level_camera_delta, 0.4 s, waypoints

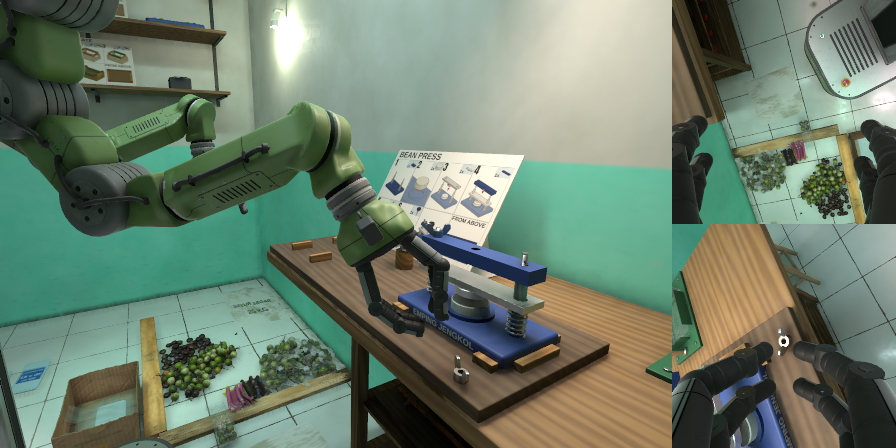R 106 208 398, 53 81 -24, -84 53 -6, 16, tips 19 -16 146, 18 16 147, -18 16 147, -18 -15 146. L -314 190 913, 13 99 -9, -97 11 -20, 126, tips 18 74 147, 18 -74 147, -18 -74 147, -18 74 147. Base. Camera 304, 0 23 97, 100 0 0

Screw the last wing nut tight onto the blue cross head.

R533522485521498549501t500500500i500499500m500500500r500500500 L501500500 B500500500
